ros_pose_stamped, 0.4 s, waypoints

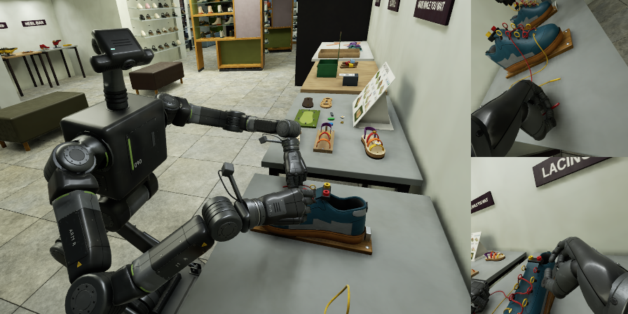R 610 -88 179, 24 82 -51, 91 -1 41, 5, tips 18 33 107, 18 62 108, 6 43 74, -10 40 66, -22 39 60. L 544 215 -4, 0 0 -100, -40 92 0, 0, tips 17 -38 106, 19 -53 107, 7 -44 73, -10 -40 66, -21 -39 59. Base. Camera 668 -660 607, -31 82 -47, 94 32 -6
right_pose: {position: {x: 0.6100, y: -0.0876, z: 0.1793}, orientation: {x: -0.545, y: -0.678, z: -0.455, w: 0.191}}
right_gripper: {position: 0.0046}
right_thumb: {thumb_x: 0.0175, thumb_y: 0.0328, thumb_z: 0.1066}
right_index: {index_x: 0.0181, index_y: 0.0616, index_z: 0.1077}
right_middle: {middle_x: 0.0060, middle_y: 0.0432, middle_z: 0.0742}
right_ring: {ring_x: -0.0101, ring_y: 0.0404, ring_z: 0.0660}
right_little: {little_x: -0.0216, little_y: 0.0387, little_z: 0.0596}
left_pose: {position: {x: 0.5442, y: 0.2148, z: -0.0044}, orientation: {x: 0.204, y: -0.979, z: 0.002, w: 0.001}}
left_gripper: {position: 0.0000}
left_thumb: {thumb_x: 0.0175, thumb_y: -0.0382, thumb_z: 0.1062}
left_index: {index_x: 0.0190, index_y: -0.0531, index_z: 0.1073}
left_middle: {middle_x: 0.0065, middle_y: -0.0436, middle_z: 0.0733}
left_ring: {ring_x: -0.0096, ring_y: -0.0401, ring_z: 0.0657}
left_little: {little_x: -0.0211, little_y: -0.0389, little_z: 0.0589}
base: {forward: 0.0000, left: 0.0000, turn_left: 0.000}

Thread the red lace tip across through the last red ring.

right_pose: {position: {x: 0.6102, y: -0.0876, z: 0.1793}, orientation: {x: -0.545, y: -0.678, z: -0.455, w: 0.191}}
right_thumb: {thumb_x: 0.0174, thumb_y: 0.0324, thumb_z: 0.1064}
right_index: {index_x: 0.0181, index_y: 0.0615, index_z: 0.1076}
right_middle: {middle_x: 0.0060, middle_y: 0.0433, middle_z: 0.0744}
right_ring: {ring_x: -0.0101, ring_y: 0.0406, ring_z: 0.0662}
right_little: {little_x: -0.0213, little_y: 0.0394, little_z: 0.0589}
left_pose: {position: {x: 0.5441, y: 0.2150, z: -0.0052}, orientation: {x: 0.204, y: -0.979, z: 0.002, w: 0.001}}
left_gripper: {position: 0.0001}
left_thumb: {thumb_x: 0.0184, thumb_y: -0.0443, thumb_z: 0.1037}
left_index: {index_x: 0.0200, index_y: -0.0466, index_z: 0.1049}
left_middle: {middle_x: 0.0066, middle_y: -0.0437, middle_z: 0.0681}
left_ring: {ring_x: -0.0095, ring_y: -0.0397, ring_z: 0.0607}
left_little: {little_x: -0.0201, little_y: -0.0394, little_z: 0.0554}
